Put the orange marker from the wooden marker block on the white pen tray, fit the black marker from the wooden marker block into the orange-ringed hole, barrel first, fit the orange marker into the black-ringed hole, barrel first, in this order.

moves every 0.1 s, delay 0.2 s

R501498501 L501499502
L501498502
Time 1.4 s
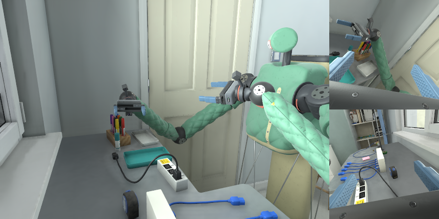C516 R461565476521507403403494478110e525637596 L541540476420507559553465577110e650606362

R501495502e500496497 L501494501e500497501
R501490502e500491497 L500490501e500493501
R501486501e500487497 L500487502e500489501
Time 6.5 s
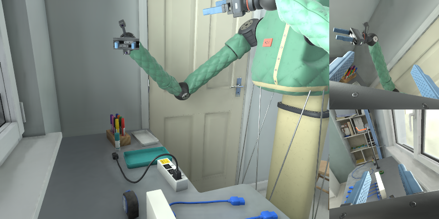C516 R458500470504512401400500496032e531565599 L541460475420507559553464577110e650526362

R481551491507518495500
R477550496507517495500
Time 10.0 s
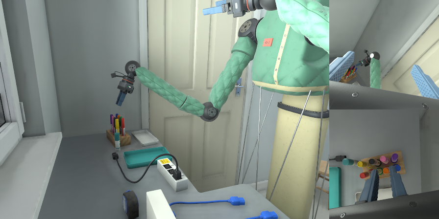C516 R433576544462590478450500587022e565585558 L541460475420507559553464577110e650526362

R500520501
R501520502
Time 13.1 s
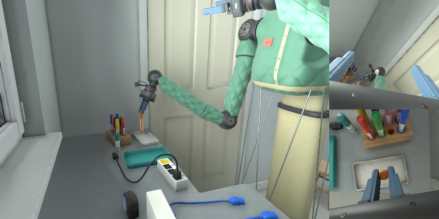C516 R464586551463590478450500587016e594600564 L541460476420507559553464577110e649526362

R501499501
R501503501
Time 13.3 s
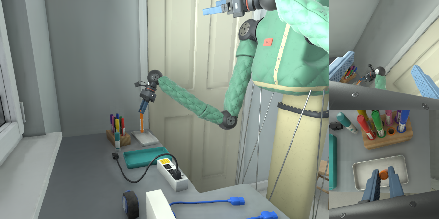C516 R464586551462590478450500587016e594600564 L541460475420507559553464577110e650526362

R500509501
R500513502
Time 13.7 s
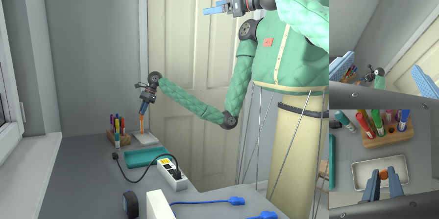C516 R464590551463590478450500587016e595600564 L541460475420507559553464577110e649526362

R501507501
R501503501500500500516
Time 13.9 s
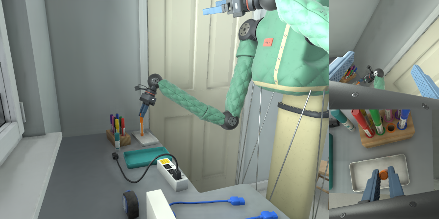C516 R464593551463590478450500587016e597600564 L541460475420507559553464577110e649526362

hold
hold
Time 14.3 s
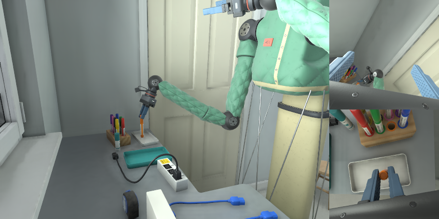C516 R464594551463590478450500587032e597601564 L541460475420507559553464577110e649526362

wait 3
R500494502
R500487502e491498501
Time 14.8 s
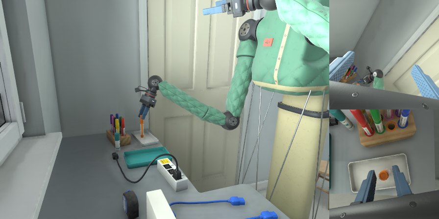C516 R464594551463590478450500587032e597601564 L541460475420507559553464577110e649526362

R500477501e486497499
R499471500e482494496
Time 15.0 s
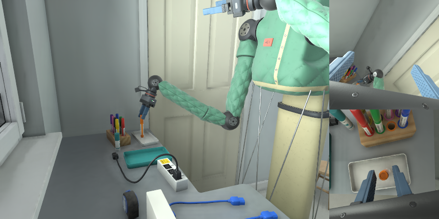C516 R464593551463590478450500587032e596600565 L541460475420507559553464577110e649526362

R491471496e476491493
R482475491500500500490e470488492
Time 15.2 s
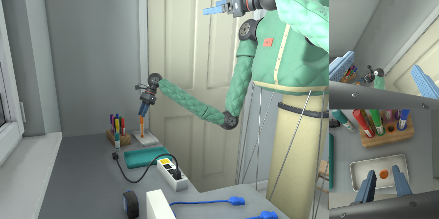C516 R464589551463590478450500587032e595600565 L541460475420507559553464577110e649526362

R470485485e467486491
R461494481e465483490
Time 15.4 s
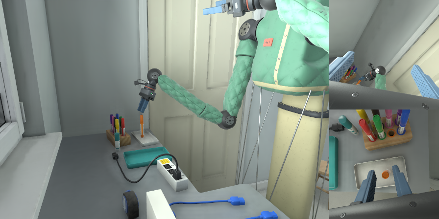C516 R461582550462590479450500587032e588597562 L541460475420507559553464577110e649526362

R459498480e465482491
R458498479e465481491
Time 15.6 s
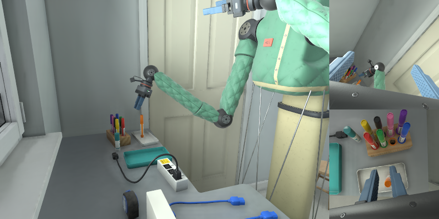C516 R456579547463590479450500587022e584596561 L541460475420507559553464577110e649526362

R461500480e468481492
R464502482499500501500e471482493
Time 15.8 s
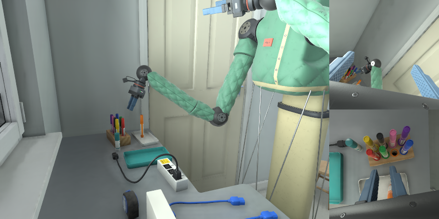C516 R445579541463590479450500586022e573590559 L541460475420507559553464577110e649526362

R474503487
R483503492
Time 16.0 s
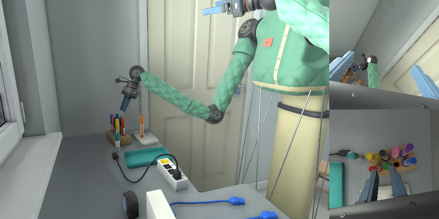C516 R436580536463590479450500587022e567586557 L541460475420507559553464577110e649526362

R492501497
hold
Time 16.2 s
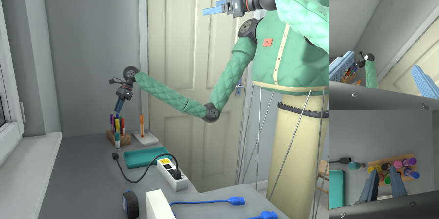C516 R431581534463590478450500586022e565585556 L541460475420507559553464577110e650526362

hold
R501505502
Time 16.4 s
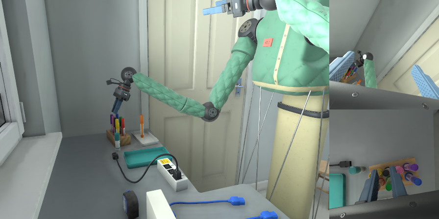C516 R430581533463590478450500586022e564584556 L541460475420507559553464577110e650526362

R501512501
R501519501
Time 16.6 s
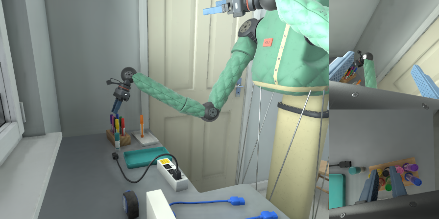C516 R430581533462590478450500586022e565585556 L541460475420507559553464577110e650526362

R501521501
R501519501
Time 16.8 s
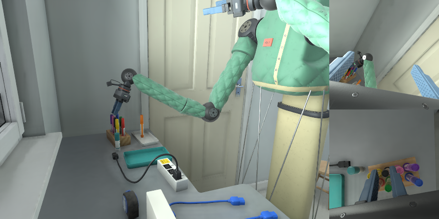C516 R430584533462590478450500587022e566585556 L541460475420507559553464577110e650526362

R501513502e500501504
R501506502e498500504
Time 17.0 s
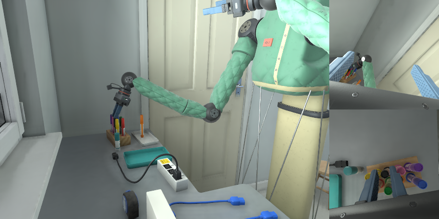C516 R430590533462590478450500586022e568587557 L541460475420507559553464577110e649526362

R500501502
hold
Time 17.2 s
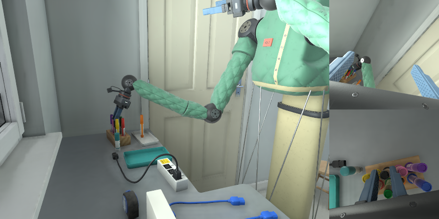C516 R430592533462590478450500586022e568587557 L541460475420507559553464577110e649526362

R501499501500500500487
hold
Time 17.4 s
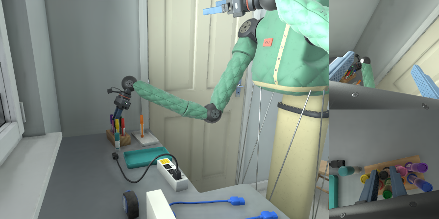C516 R430593533462590478450500587022e568587558 L541460476420507559553464577110e650526362

hold
hold
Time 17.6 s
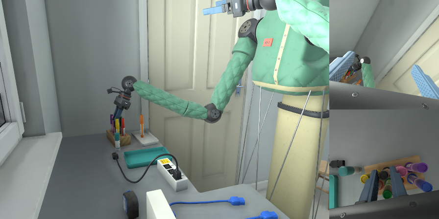C516 R430593533462590478450500587016e568587558 L541460475420507559553464577110e650526362

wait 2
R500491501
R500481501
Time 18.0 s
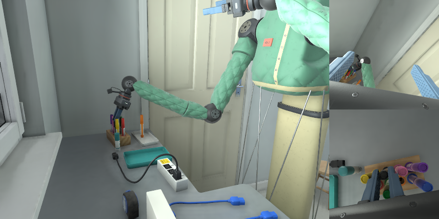C516 R430593533462590478450500587016e568587558 L541460475420507559553464577110e649526362

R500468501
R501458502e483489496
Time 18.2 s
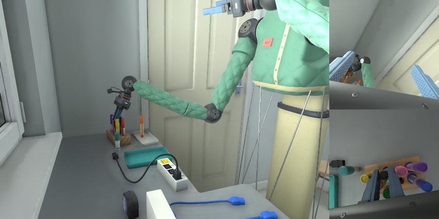C516 R430591533462590478450500586016e567586557 L541460476420507559553464577110e650526362

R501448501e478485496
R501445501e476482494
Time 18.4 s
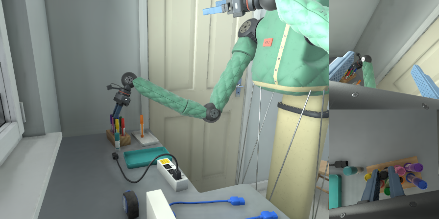C516 R430583533462590478450500587017e565585556 L541460475420507559553464577110e650526362

R500443501e475479488
R501448504e480477476
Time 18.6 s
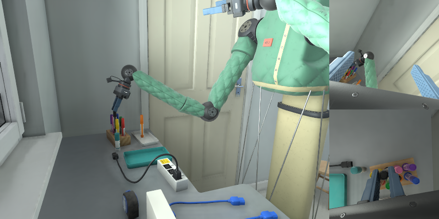C516 R430572533462590478450500586016e560581555 L541460475420507559553464577110e650526362

R504464515e488484482
R507481525e494495500
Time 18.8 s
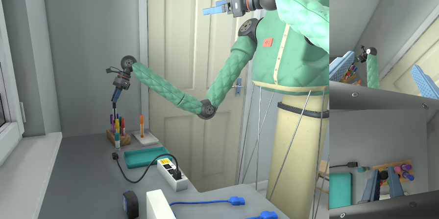C516 R430560533462590478450500587016e556577550 L541460476420507559553464577110e649526362

R507494528
R506499522
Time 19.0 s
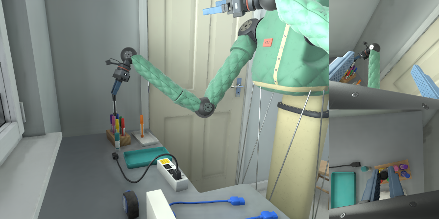C516 R430555535462590478450500587016e556576549 L541460475420507559553464577110e649526362

R504501512
hold
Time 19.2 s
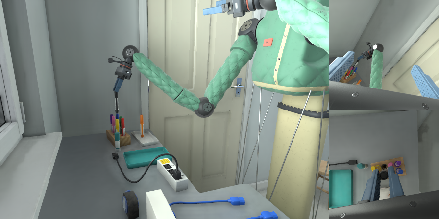C516 R432553541462590478450500586016e555576551 L541460475420507559553464577110e649526362

hold
R500507501
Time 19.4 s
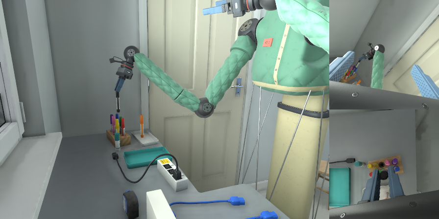C516 R433554544462590478450500586016e556577552 L541460476420507559553465577110e650526362

R501517502
R501530502
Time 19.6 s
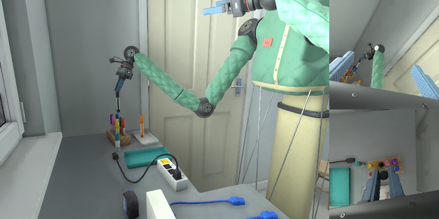C516 R433554543462590478450500586016e556578552 L541460475420507559553464577110e650526362

R500538502e514512506
R501543502e516513508
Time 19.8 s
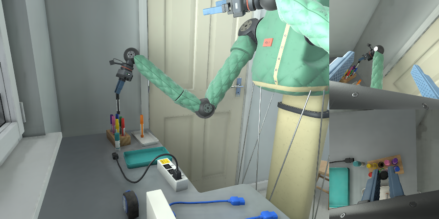C516 R433559544462590478450500586016e559580552 L541460475420507559553464577110e649526362

R501543501e515512506
R501533501
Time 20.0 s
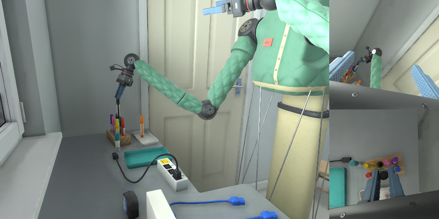C516 R433568544463590478450500587016e563583554 L541460476420507559553464577110e649526362

R501522501
R501510501
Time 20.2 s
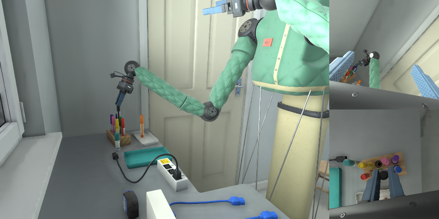C516 R433577544463590478450500586016e566585555 L541460476420507559553464577110e650526362

hold
hold
